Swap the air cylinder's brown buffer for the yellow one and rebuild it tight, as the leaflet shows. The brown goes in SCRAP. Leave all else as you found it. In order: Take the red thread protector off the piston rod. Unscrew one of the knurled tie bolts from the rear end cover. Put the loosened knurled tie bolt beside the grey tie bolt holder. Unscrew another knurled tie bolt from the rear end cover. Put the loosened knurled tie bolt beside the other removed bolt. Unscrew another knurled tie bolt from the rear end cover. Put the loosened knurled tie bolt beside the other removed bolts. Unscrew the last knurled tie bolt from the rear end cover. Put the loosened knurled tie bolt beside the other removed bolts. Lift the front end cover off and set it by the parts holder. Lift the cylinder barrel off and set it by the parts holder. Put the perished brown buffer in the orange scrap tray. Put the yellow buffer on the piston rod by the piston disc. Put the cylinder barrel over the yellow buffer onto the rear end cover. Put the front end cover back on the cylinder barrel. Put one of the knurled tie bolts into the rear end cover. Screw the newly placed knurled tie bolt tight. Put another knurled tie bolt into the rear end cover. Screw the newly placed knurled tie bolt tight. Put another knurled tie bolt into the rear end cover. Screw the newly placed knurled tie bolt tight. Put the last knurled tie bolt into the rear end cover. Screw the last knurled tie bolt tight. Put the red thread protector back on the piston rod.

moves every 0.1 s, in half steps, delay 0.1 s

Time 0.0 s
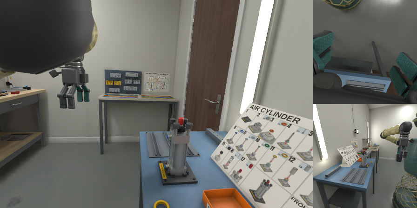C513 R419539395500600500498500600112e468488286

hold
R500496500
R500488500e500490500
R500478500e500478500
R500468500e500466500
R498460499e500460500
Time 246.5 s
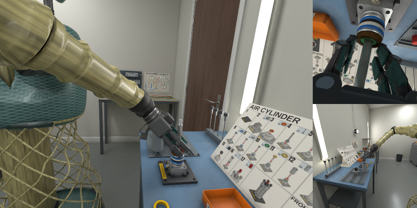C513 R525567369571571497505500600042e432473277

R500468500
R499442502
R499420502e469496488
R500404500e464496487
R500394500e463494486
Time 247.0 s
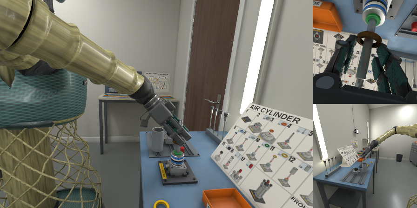C513 R525550369571571497505500600042e424471274

R502390501e471492492
R505392494e474492495
R518406474e469506488
R534424448e466526486
R547458425e465546483
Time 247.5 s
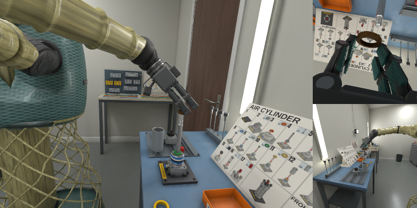C513 R528525365570571497504500600042e417471271

R555484411
R559498406
R556500407
R555502408
R555510411498500499500
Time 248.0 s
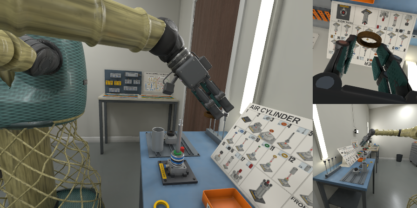C513 R543521340570571498504499600042e409483267

R549536422
R538566439
R523590465
R507606488
R500610500
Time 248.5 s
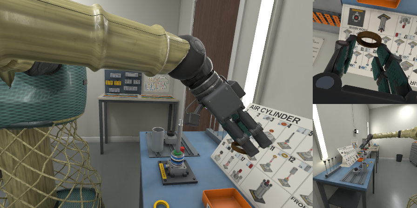C513 R553537323571571497504500600042e408487267

R498610506
R498606506
R496600505
R498578503
R498554503
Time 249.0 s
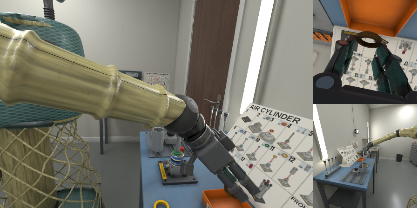C513 R553566323571571497504500600042e414483269

R498528503
R499512502
hold
hold
hold
hold
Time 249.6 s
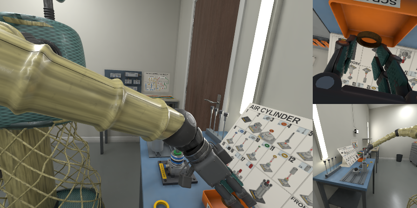C513 R553572323571571497504500600042e418481270

R509516502
R518536504
R516552505
R509556505
R502544501
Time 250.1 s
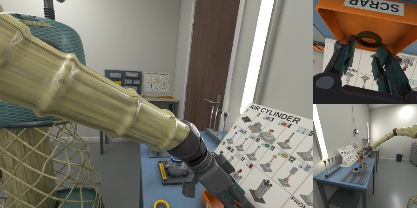C513 R556580324570571497504500600042e425479273

R499524502
R499510502e504510501
hold
hold
hold
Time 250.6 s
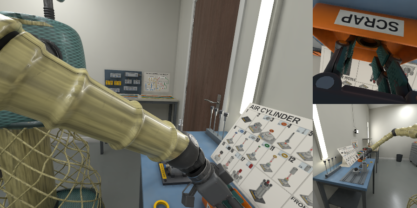C513 R556586324571571497504500600042e429480274

hold
hold
R499498502500500500510
hold
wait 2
R499488502
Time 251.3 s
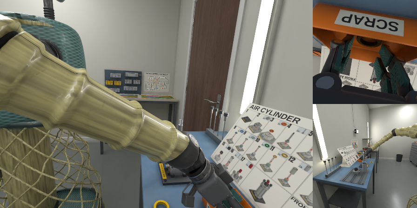C513 R556585324571571497504500600052e428480274

R497470500
R483452502
R461438505500498500500
R438446507500498500503
R426472510500498500503
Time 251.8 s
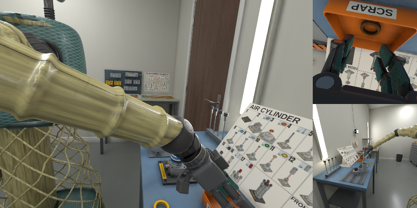C513 R550575324571571498503500600052e419481270

R420490511
R412496512500498500500e384618482
R402498512e384602492
R392498511
R396494512498498499500
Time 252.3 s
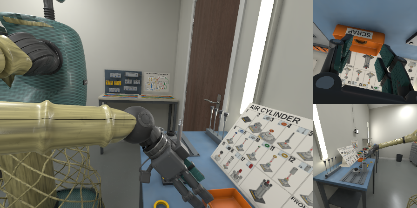C513 R526572327570571499502500600055e389509264

R406500513500498500503
R417508511500498500500
R448520508e442534513
R480530502
R497524500
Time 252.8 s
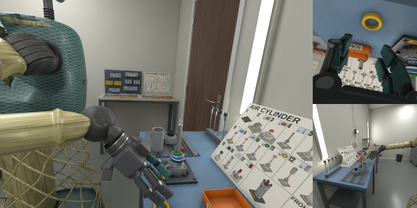C513 R506575330571571500500500600058e364525267

R502512501
R499502502
hold
hold
hold
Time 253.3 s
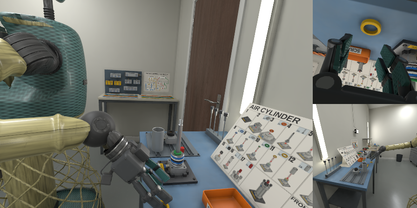C513 R506577330571571500500500600058e363526268

hold
R504516501
R512532501
R513536503e521500499
R510532503e518500499
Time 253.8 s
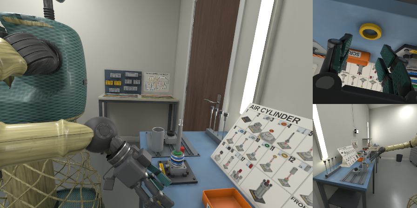C513 R508582330571571500500500600058e365525267

R507522501e516498500
R504514501e510500500
R503508502e504504501
hold
R499498502
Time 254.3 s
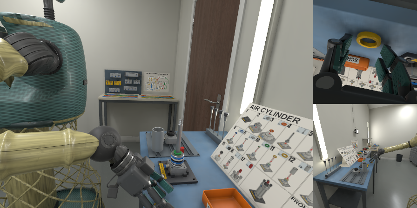C513 R509587330571571500500500600058e369525267

R499498502500500500480
hold
hold
hold
R499500502500500500492
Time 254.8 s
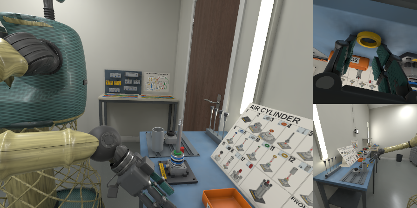C513 R509587330571571500500500600043e369525267

hold
hold
R500486500
R500468500
R499442502
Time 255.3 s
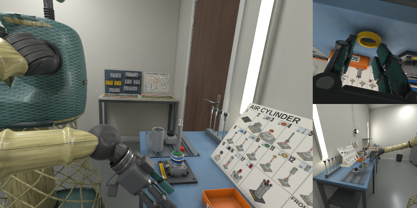C513 R509584330571571500500500600042e368524267

R500422503e493496499
R500406503e496496499
R500396503e501490498
R502392501e504492498
R502392501e510492497
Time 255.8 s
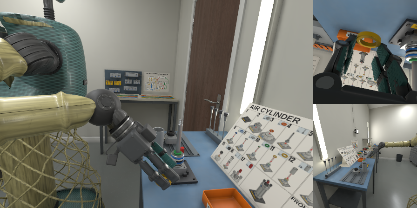C513 R509558330571571500500500600042e367523267

R502392501e515490497
R500392503e521488496
R504392508e532480495
R508396519e545472492
R518414545
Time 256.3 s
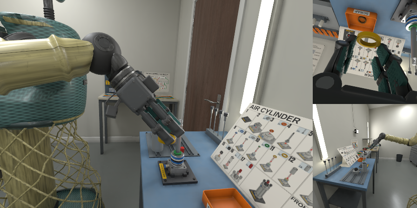C513 R510531331571571500500500600042e371520266

R530438572
R539464589
R542488599
R541502603
R539514599
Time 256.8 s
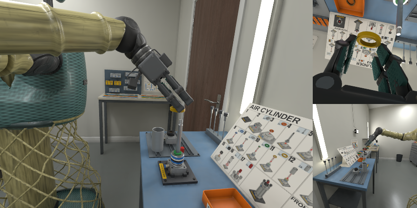C513 R519520353571571499501500600042e396499264

R532542582
R524572560
R511594531
R503604510
R498608499
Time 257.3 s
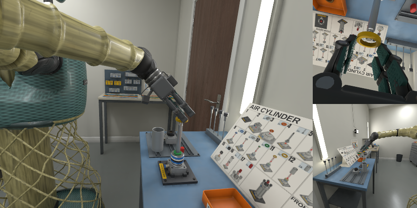C513 R525537369571571499501500600042e418481270

R498604499
R497586500
R496562502
R497536500
R500514500
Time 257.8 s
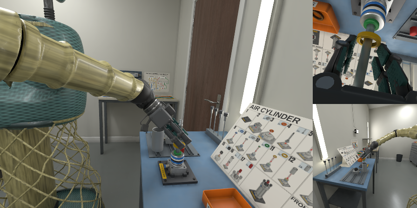C513 R525560369571571500501500600042e424483272

R500506500
R499504502
R499502502
hold
hold
R497510500
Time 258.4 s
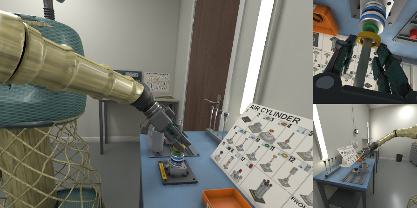C513 R525561369571571500501500600042e424483272

R496518499
R496518499
R499514502e500510497
R499512502e501506498
R499512502e503502500
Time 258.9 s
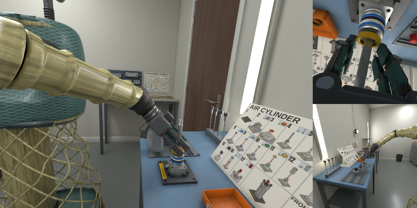C513 R525565369571571500501500600042e425485272

hold
hold
hold
R499502502500500500519
hold
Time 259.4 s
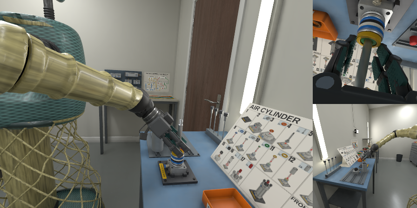C513 R525566369571571499501500600042e425485273

hold
R502498501
R499496502
R493484502
R486472502
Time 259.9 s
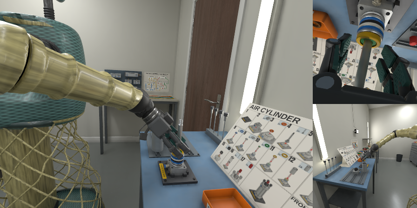C513 R524566369571571499501500600061e425485273

R469456501
R450446499
R439432500
R439428506499500504505
R460452535497498523500e522484507
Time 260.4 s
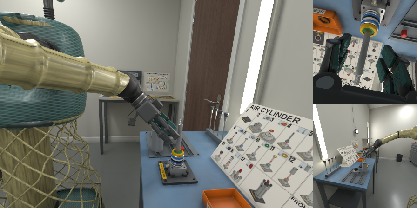C513 R513552369571571500500500600061e413489268

R482484568497494543500e595444534
R493504589495492555506e637428559
R493504596494492559500e645438571
R486506598494490562504e644448583
R485510600498488564500e635450591
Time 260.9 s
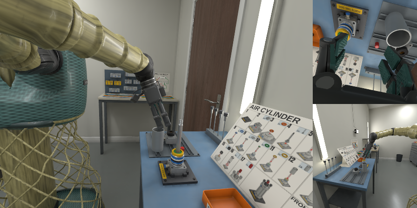C513 R507548388534594500494503600075e436477278

R489514591500490558500e616462592
R494526559499494537500e577490563
R497530526500498516500e535504527
R498522506
R499510502
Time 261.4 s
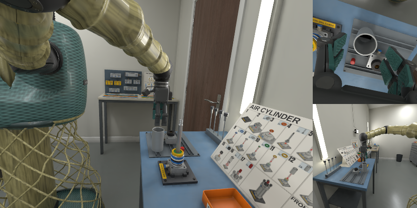C513 R505554403500600500487500599077e460470296

hold
hold
hold
hold
hold
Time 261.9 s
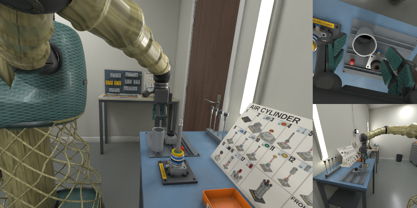C513 R506555404500600500487500599077e461471296

R500514500
R500530500
R500540500
R499542502
R499532502
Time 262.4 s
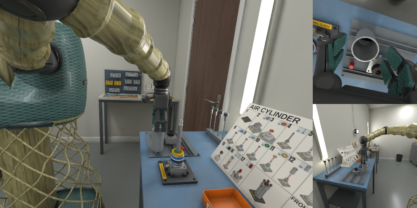C513 R506563403500600500487500599077e462473297

R499520502
R499510502
hold
hold
R500498500500500500471
hold
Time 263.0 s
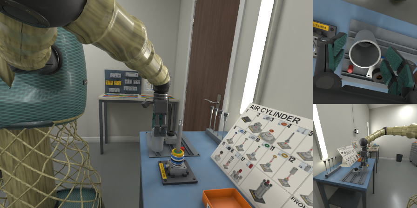C513 R506566404500600500487500599077e463474297

hold
hold
hold
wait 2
R499500502500500500490
hold
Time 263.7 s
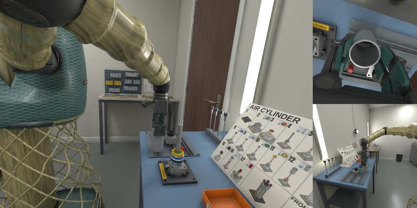C513 R506566403500600500487500599053e462474297

hold
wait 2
R500484500
R500466500
R499442502e489484494
R499422502e487476494
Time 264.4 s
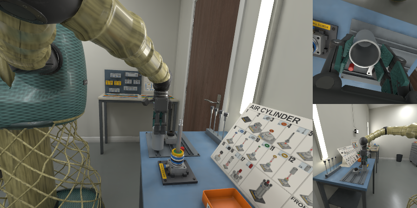C513 R506562403500600500487500599053e462473297

R500406503e485470493
R499398502
R499394502
R500396500
R503396500
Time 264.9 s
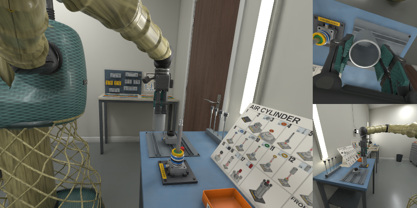C513 R505534403500600501487499599053e456462295

R505396494
R514408476e481480492
R524424453e474496482
R537450430e467508474
R545476413e464518469
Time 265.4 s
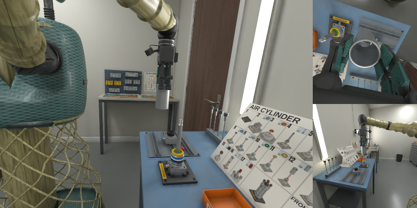C513 R508512398500600500487500599053e451458292

R548492410e465526467
R548502410
R543526419
R535552433
R521578460
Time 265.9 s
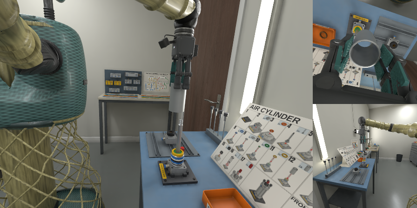C513 R521511374499600501487499599053e442464284

R508596486
R500600500
R498594503
R498576503
R499554502
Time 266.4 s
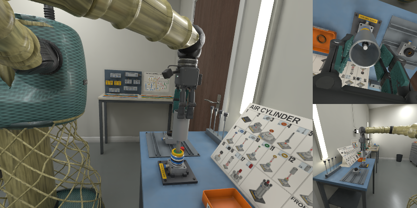C513 R524535368500600500487500599053e441472282

R499530502
R498510503
R498504503
hold
hold
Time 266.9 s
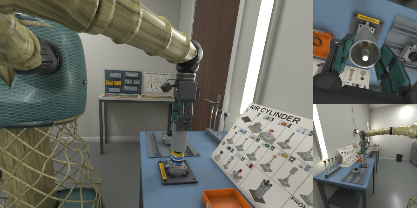C513 R523543368500600500487500599053e442474282

R499500502
hold
hold
R502510501
R500520500
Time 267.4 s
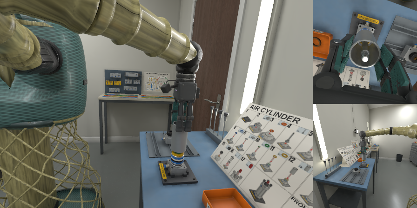C513 R523544369500600500487500599053e442474282

R499522502
R499516502e501514498
R499512502e501512498
R499512502
R499510502
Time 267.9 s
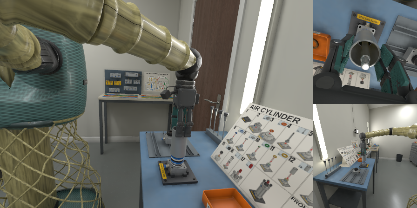C513 R523549368500600500487500599053e442476282

R499510502
R499506502
hold
hold
hold
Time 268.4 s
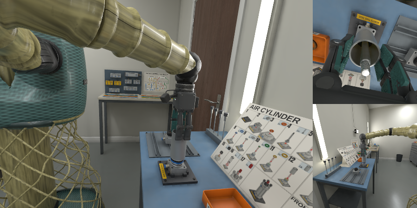C513 R523552368500600500487500599053e443477282

R499514502
R499530502
R500532500
R502524501
R499516502
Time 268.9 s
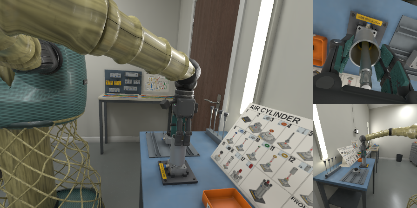C513 R524558368500600500487500599053e444478282

R499512502
R499508502
hold
hold
R499504502500500500522
hold
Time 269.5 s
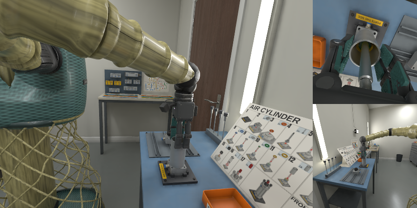C513 R523560368500600500487500599053e444478282

hold
hold
hold
hold
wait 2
R499496502
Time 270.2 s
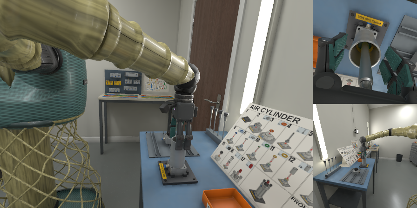C513 R523560368500600500487500599075e444478282

R502480501
R502460501
R499434502
R499414502
R498404503499500502500
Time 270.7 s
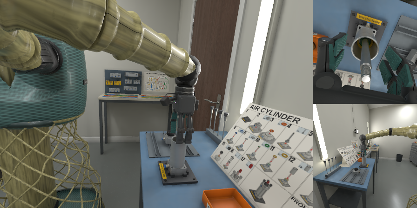C513 R524549368500600500487500599075e442475282

R499404512
R501430541e522478517
R500462574500500500503e544478532
R500496594499500502503
R499512601
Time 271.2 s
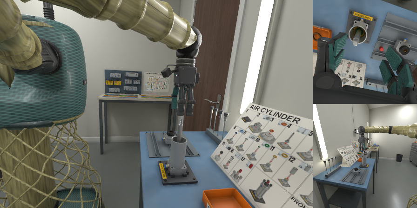C513 R523532377500600500487500599079e446469286

R498520603
R496522602
R498524600
R498528600
R498540593e560504563
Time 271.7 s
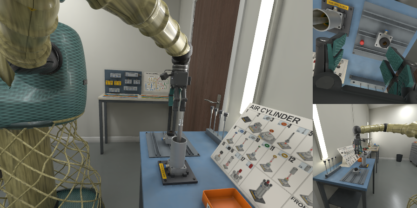C513 R523537407499600499488501599078e468462306

R499558578
R499578553
R499592527
R500596510
R500586503
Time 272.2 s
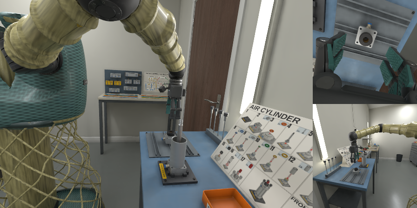C513 R523554422499600499487501599078e478467316

R498568499
R498544499501500498500e504528498
R499522502
R500510500
R500502500
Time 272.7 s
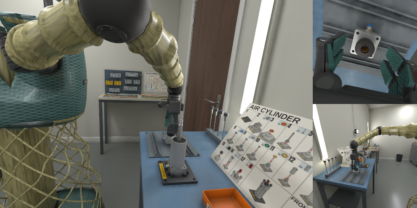C513 R523570422500600500487500599078e481474318

hold
hold
hold
R499518502
R499536502
R500550500
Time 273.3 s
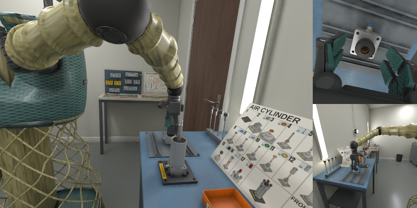C513 R523572422500600500488500599078e481475318

R500550500
R499540502
R499526502
R500512500
hold
